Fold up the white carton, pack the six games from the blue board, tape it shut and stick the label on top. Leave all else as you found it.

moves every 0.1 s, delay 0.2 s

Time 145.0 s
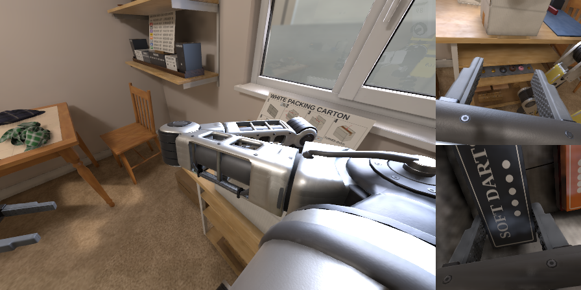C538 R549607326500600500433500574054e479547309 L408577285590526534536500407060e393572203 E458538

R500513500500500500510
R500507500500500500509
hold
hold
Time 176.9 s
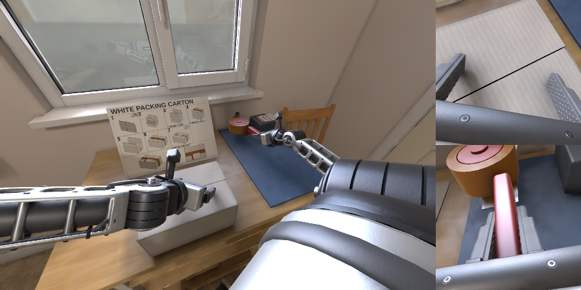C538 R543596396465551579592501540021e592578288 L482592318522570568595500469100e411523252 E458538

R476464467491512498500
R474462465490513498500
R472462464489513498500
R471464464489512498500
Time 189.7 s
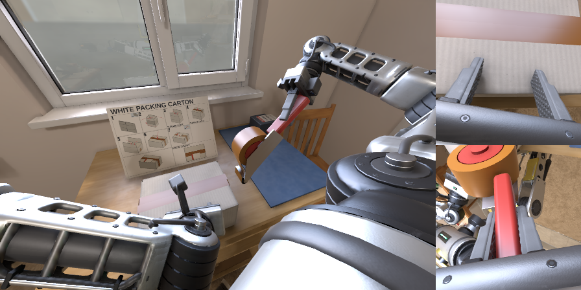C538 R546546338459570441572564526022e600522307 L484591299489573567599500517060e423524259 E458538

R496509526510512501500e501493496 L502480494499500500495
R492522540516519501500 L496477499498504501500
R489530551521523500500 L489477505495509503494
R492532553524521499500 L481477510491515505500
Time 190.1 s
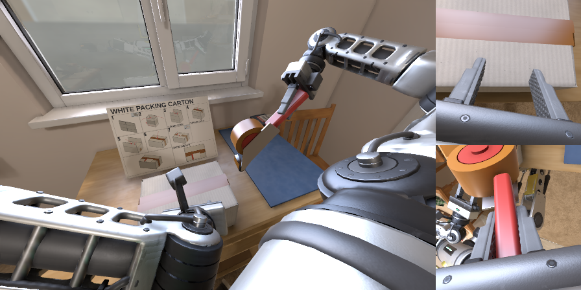C538 R544551351449579466578559521022e600517305 L483581297490575566599502512049e421519257 E458538

R498532548525516498500 L476477512488520506500
R501520530517509498500 L483484508492515503500e481484480
R500506510e499490497
Re497485498 L500500500
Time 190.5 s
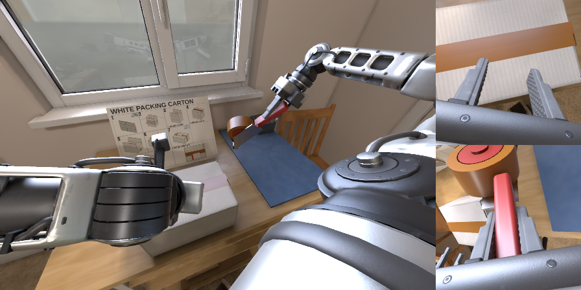C538 R543562368449586500584550520022e601515302 L476573301500582557599508490049e410511248 E458538

Re497485497
Re496486498
R501505508506502500500 L497498501498504502495
R504521527517508498500e499494498 L489491503492514504500
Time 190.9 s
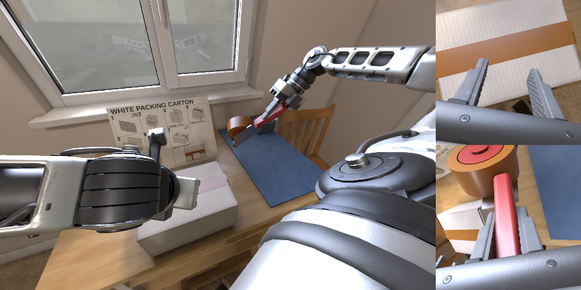C538 R543562368449586500584550521022e599509302 L476574301500582557599508490049e410510247 E458538

R507535541526510497500 L485488504489523505500
R509540544530506496500 L489489502493529501500
R508540541531502495500 L495492499498532497500
R507541537531501495500 L497494497499535495500
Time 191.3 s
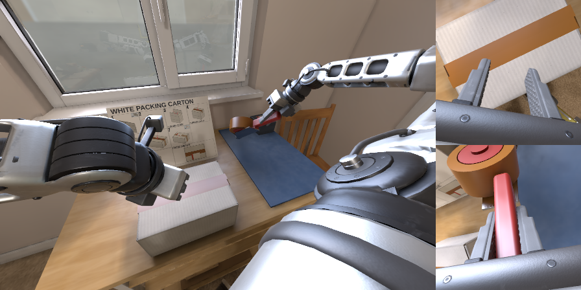C538 R545576383456583534589537526022e599508302 L471569302512588546591509459044e403510241 E458538

R505541533532498496500 L498495497499536495500
R502541529533493497500e485520529 L498495497500535495500
R501540524531491498500e487533527 L498496496500532495500
R500539517525492499500 L499497496500526496500
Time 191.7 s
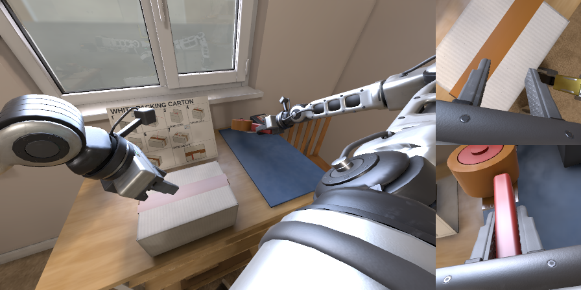C538 R548594399459560568590515541022e595515311 L470567301539587531559502419044e395520235 E458538

R501536512518495499500 L500498497500518497500
R500532505509498499500 L500499498500509499500
R500527501
R500519500502500501500
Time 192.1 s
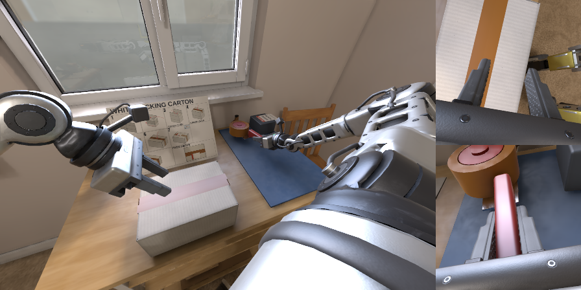C538 R548612404454543578586500551022e592533317 L469566300550585518534500406044e395525236 E458538

R499513499502500500526
R499507499
R500504499499500500500 L500500500
hold
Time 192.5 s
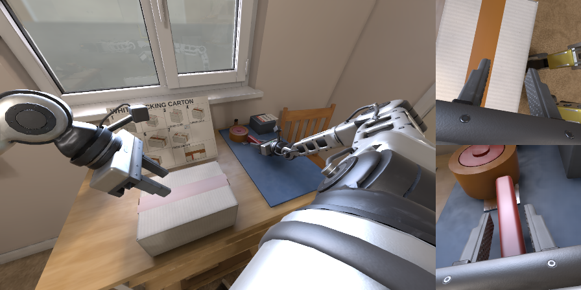C538 R548617404454541579586499550048e591539318 L469566300550585518534500406044e395525236 E458538

hold
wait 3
R501500499
hold
hold
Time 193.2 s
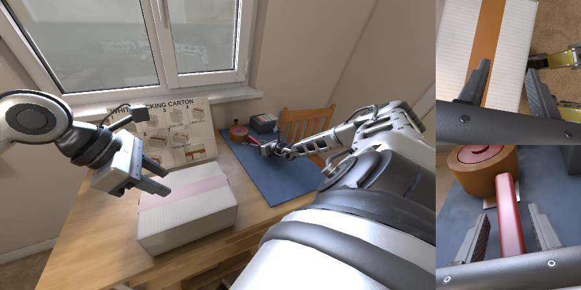C538 R548617404454541579586500551048e591539318 L469566300550585518534500406044e395525236 E458538

hold
R503490494
R507477487501500501500
R508459485
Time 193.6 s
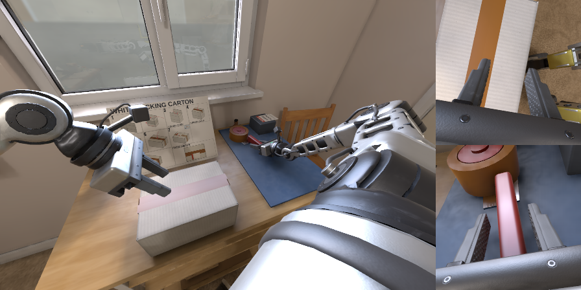C538 R549614402454541579586500550048e591536318 L469566300550585518534500406044e395525236 E458538

R507447486500500500496
R507442484
R507444480500500500495
R507446477
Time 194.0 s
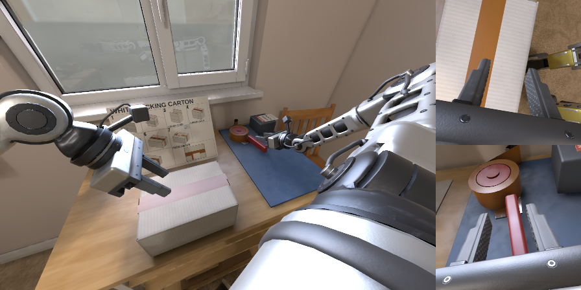C538 R552594396454541579586500550044e593514313 L469566300550585518534500406044e395525236 E458538

R507447474500499500496
R507451473
R507456475499500500495
R506464480
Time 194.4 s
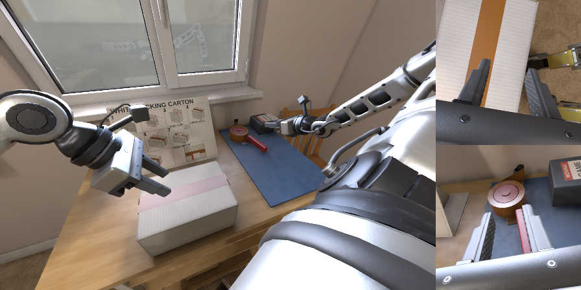C538 R556569383454541579586499550030e590490300 L469566300550585518534500406044e395525236 E458538

R504474485
R502486492
hold
hold
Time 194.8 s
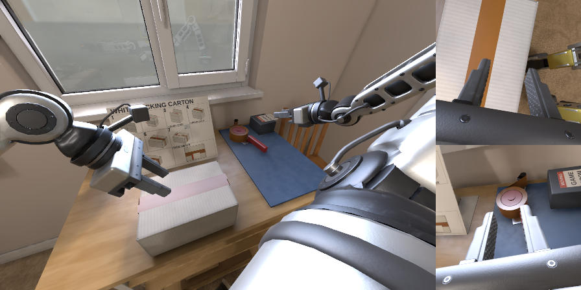C538 R558560378455542579587500550030e587480290 L469566300550585518534500406044e395525236 E458538

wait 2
B500500504
B500500512
B500500521
R499500500 B500500529
